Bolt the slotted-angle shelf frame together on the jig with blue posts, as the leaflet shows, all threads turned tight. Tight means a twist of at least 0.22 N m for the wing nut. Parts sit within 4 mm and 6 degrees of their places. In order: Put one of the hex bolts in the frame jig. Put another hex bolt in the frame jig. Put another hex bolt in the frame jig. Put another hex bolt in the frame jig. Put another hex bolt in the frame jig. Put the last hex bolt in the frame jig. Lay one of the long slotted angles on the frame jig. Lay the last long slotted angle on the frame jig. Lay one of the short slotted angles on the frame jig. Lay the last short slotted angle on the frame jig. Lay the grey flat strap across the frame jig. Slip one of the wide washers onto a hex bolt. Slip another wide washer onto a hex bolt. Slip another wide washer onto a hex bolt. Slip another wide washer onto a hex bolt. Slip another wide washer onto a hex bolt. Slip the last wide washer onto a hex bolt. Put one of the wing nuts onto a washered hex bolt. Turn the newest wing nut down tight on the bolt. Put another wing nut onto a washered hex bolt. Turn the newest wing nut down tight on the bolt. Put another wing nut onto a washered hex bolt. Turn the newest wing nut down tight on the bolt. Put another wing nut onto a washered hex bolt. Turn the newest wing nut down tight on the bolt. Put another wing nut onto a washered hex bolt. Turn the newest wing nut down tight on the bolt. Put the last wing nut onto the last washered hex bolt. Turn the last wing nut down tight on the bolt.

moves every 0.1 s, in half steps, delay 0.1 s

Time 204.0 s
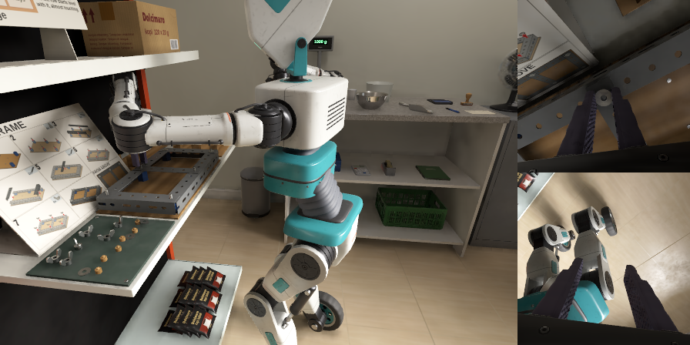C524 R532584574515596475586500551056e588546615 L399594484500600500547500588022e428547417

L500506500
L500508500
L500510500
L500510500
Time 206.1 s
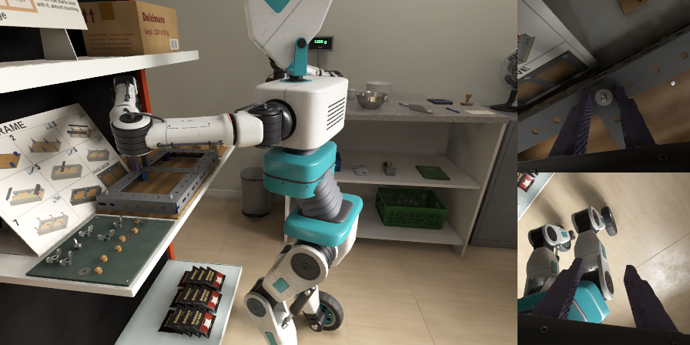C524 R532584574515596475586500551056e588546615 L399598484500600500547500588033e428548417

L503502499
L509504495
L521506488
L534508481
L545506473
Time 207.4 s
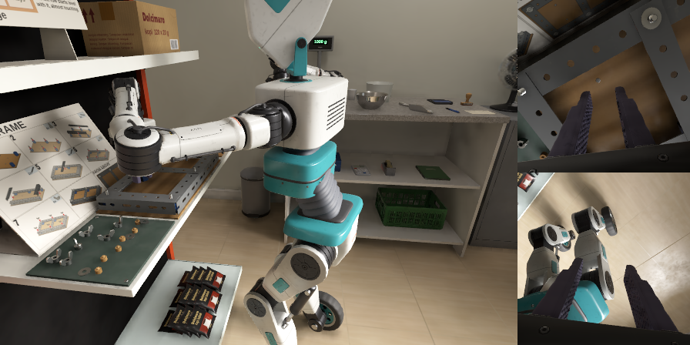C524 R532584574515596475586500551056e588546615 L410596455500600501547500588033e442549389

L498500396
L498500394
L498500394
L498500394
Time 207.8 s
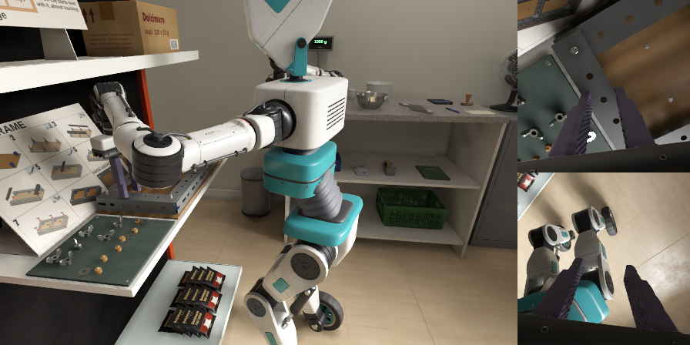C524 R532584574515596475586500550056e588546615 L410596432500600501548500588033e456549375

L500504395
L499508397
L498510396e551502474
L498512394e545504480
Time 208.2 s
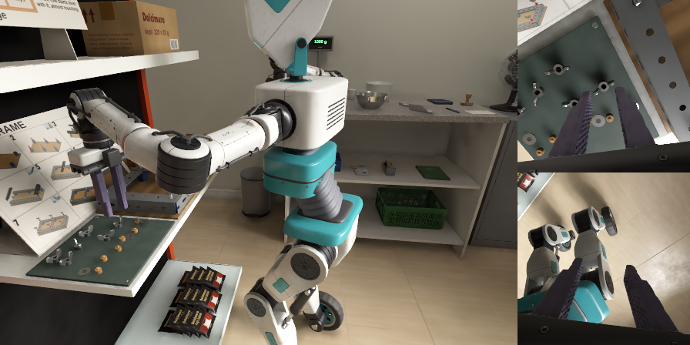C524 R532584574515596475586500550056e588546615 L409597409500600501548499588033e469548367

L498512394e542504483
L498512394
L498512396
L500512409
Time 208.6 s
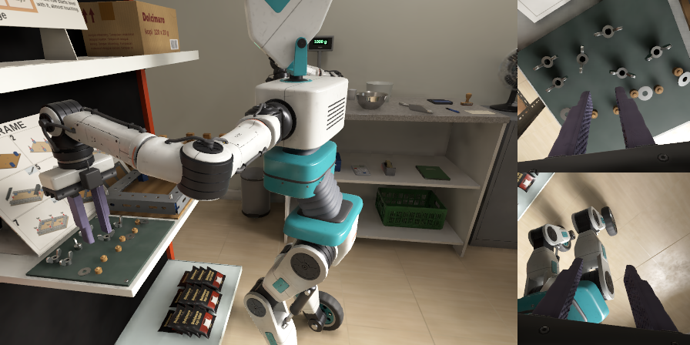C524 R532584574515596475586500551056e588546615 L409600386500600501548499588033e479548363

L500510436
L500506460
hold
L500500496
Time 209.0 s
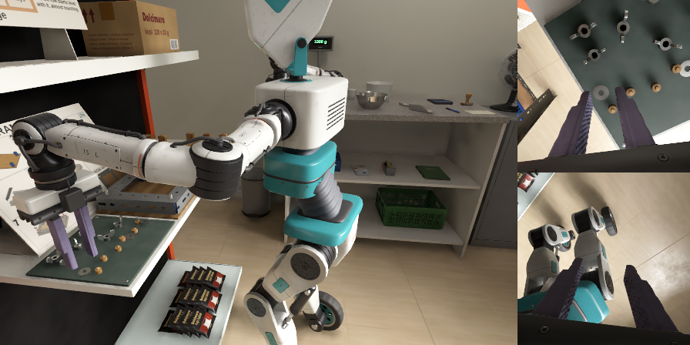C524 R532584574515596475586500551056e588546615 L409602371500600501548499588033e482548362

hold
hold
L499508502
L499518502
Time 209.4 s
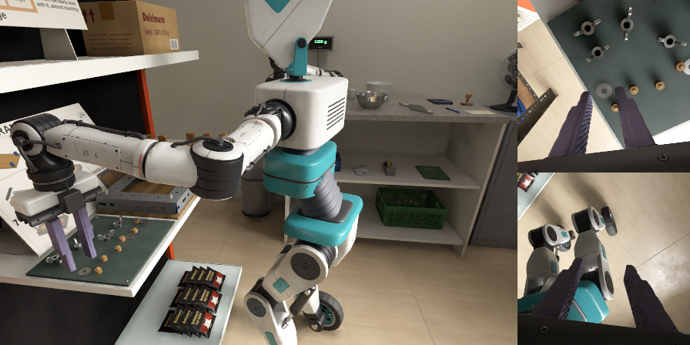C524 R532584574515596475586500551056e588546615 L409602370500600500548500588033e482548362

L500526500
L500530500
L500524500
L500514500
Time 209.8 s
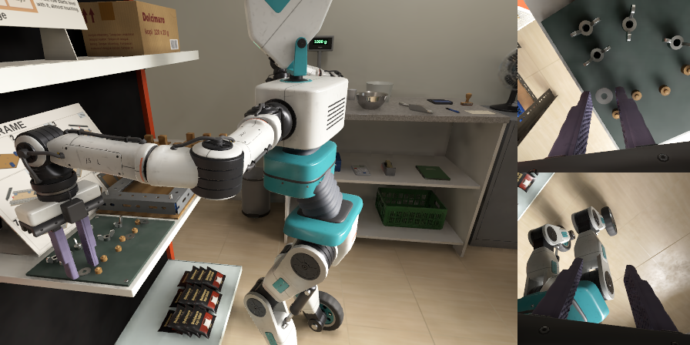C524 R532584574515596475586500551056e588546615 L409608370500600500548500588033e483547362

hold
hold
L500504500500500500468
hold
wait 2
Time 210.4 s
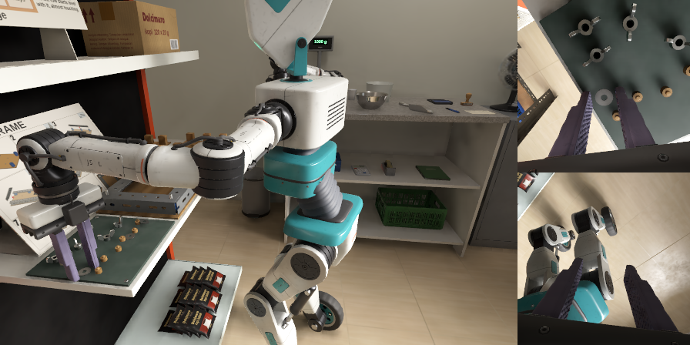C524 R532584575515596475586500551056e588546615 L409608370500600500547500588033e483547362

L500504500
hold
L500500500
L500482500
L501464503
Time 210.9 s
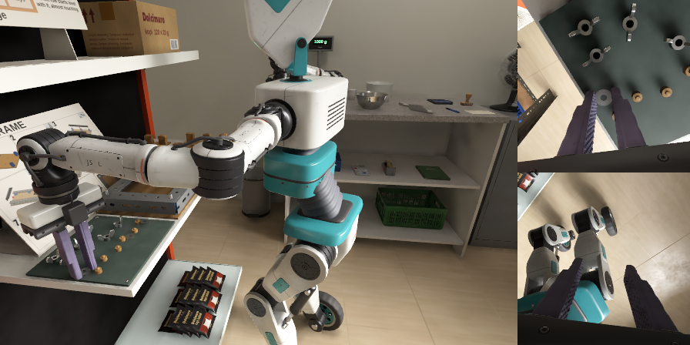C524 R532584574515596475586500551056e588546615 L409608370500600500548500588022e483547362

L503466513
L506480528
L516486557
L526486584e501510498
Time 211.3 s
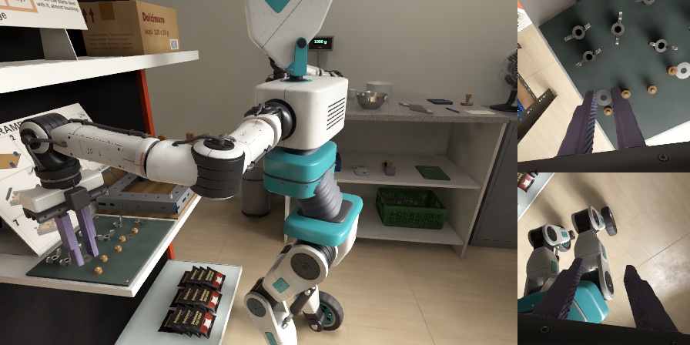C524 R532584574515596475586500551056e588546615 L410602375500600500547500588022e483547362

L532486598
L532488603
L533488605
L533486605
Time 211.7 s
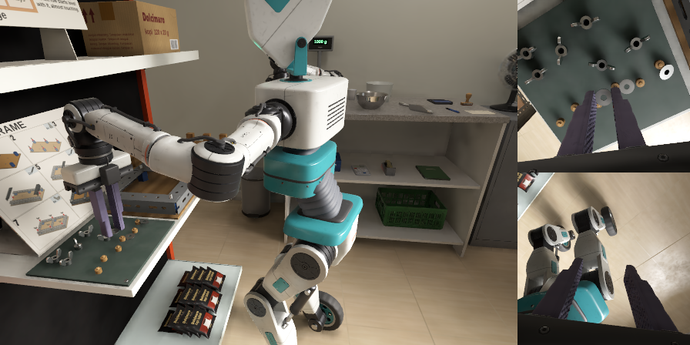C524 R532584574515596475586500551056e588546615 L417599396499600499547501588022e483548362

L533488605
L533490605
L531492604
L531494604
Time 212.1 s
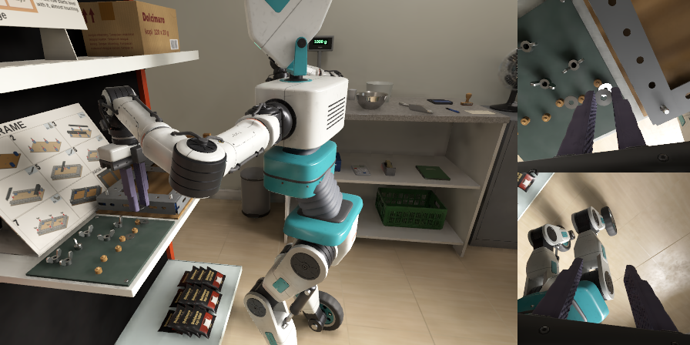C524 R532584574515596475586500551056e588546615 L424596419499600499547501588022e475548365

L531494604
L531494604
L531494604
L531496604
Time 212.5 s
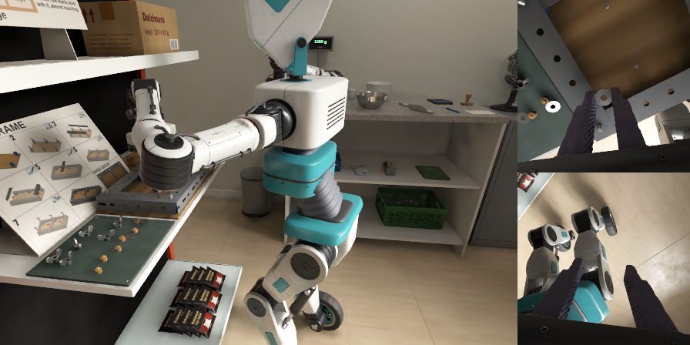C524 R532584574515596475586500551056e588546615 L431595441499600499547501588022e459548373

L531496604e423496576
L532494603e426492582
L532494603e432490589
L530496597501500498500
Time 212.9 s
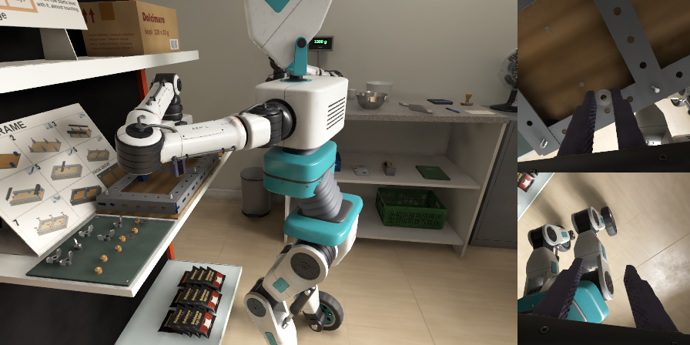C524 R532584574515596475586500551056e588546615 L438594464499600499548501588022e441548390

L523498576
L516500550
L506500523
hold
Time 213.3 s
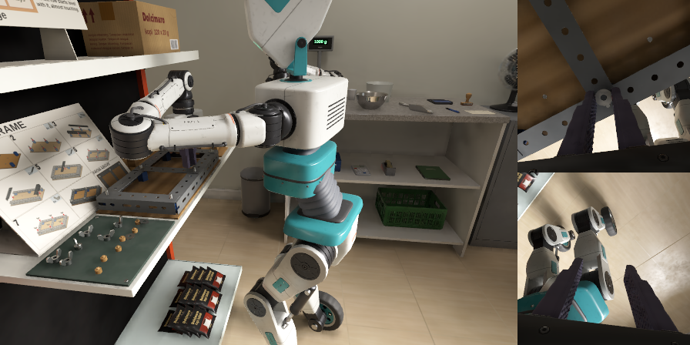C524 R532584575515596475586500551056e588546615 L442593478500600499548501588022e431546407

L500500500
hold
hold
L504502497
L509502495
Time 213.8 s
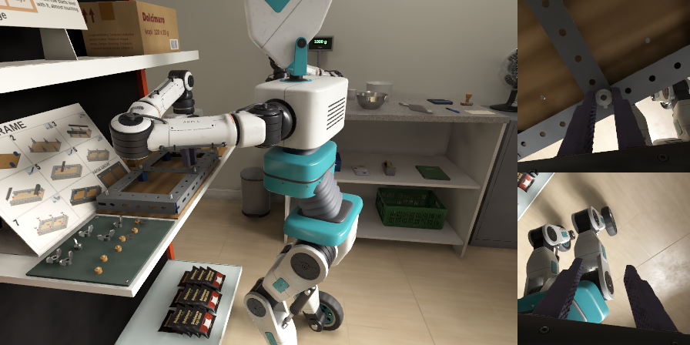C524 R532584574515596475586500551056e588546615 L442593479500600500548500588022e431546407

L514502494
L516502490
L512502493
L506502496
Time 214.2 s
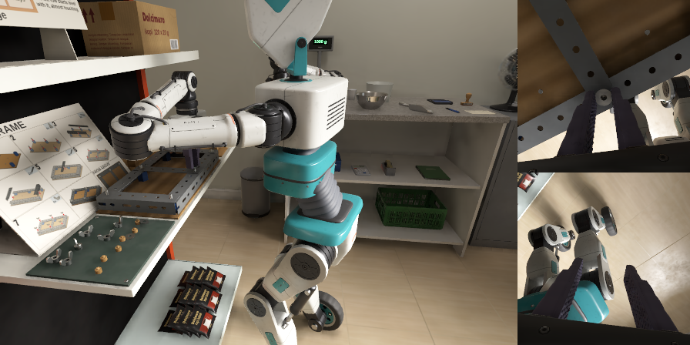C524 R532584574515596475586500551056e588546615 L445594477500600500548500588022e432546406

L503502499
hold
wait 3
L500504500
L500506500
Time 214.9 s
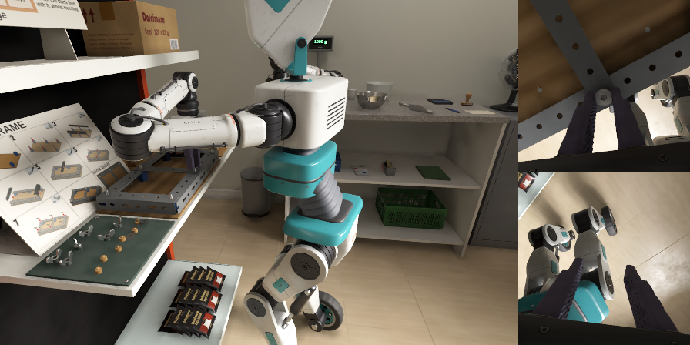C524 R532584574515596475586500551056e588546615 L446594477500600500548500588022e432546406

L500510500
L500510500
L500510500
L500510500
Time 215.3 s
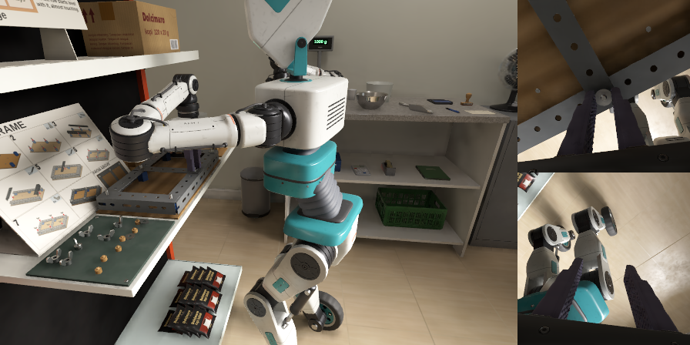C524 R532584574515596475586500551056e588546615 L446596477500600500548500588022e432547406

L500510500
L500508500
L500506500
L500500500
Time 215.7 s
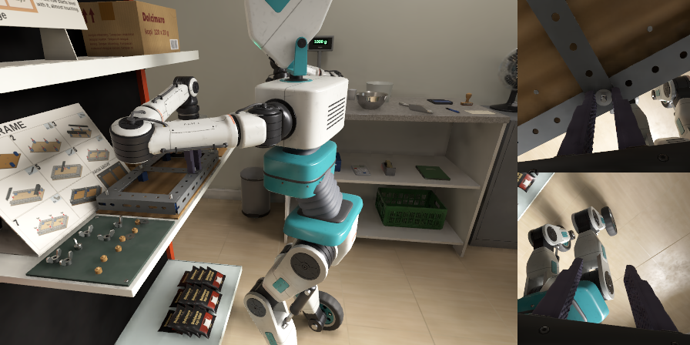C524 R532584574515596475586500551056e588546615 L446598477500600500548500588022e432548405

hold
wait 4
L500500500500500500511
hold
hold
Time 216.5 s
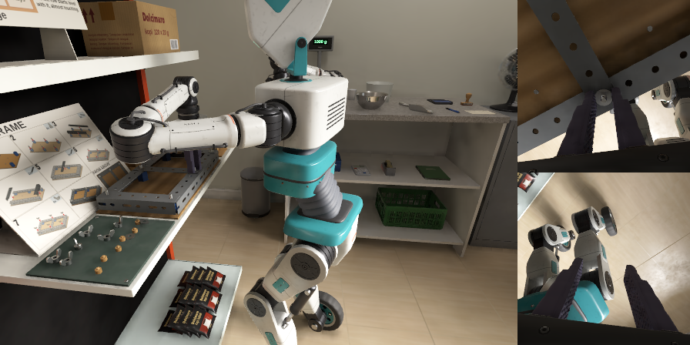C524 R532584574515596475586500551056e588546615 L446598477500600500548500588022e432548405

hold
hold
L500488500
L500470500
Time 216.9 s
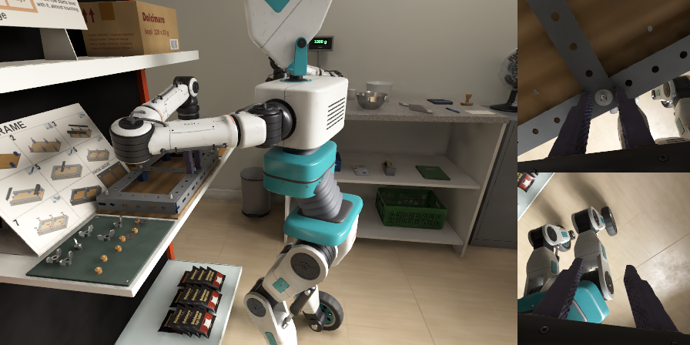C524 R532584574515596475586500551056e588546615 L446598477500600500548500588033e432548405

L497472492500504500500
L495488482500510500500
L490500466500520500500
L484502452500528500500
